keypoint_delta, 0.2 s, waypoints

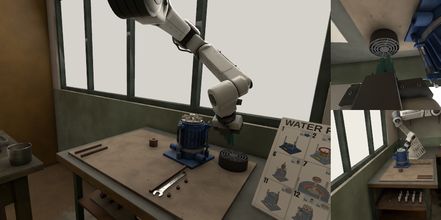R 268 252 690, 37 84 39, -79 6 61, 7. Base. Camera 378, 1 20 98, 100 -4 0

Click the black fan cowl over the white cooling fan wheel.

R478525504529488482534487500 B500500500
